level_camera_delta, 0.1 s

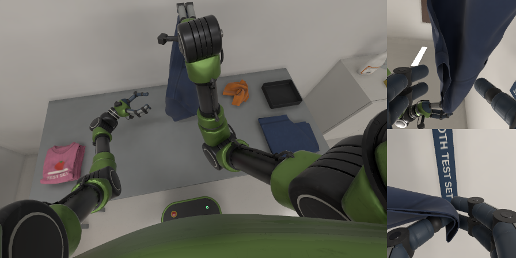R -28 328 536, -18 5 98, -1 -100 5, 0, tips 0 -5 141, 12 8 145, -12 7 144. L -217 686 479, 96 -23 18, -18 0 98, 54, tips 0 36 145, 12 -35 146, -12 -35 146. Base. Camera 1027, 0 90 44, 100 0 0

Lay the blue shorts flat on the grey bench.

R500500500t500518490i500483492m500484492 L522486498501506495501t500500500i500500500m500500500 B500500500
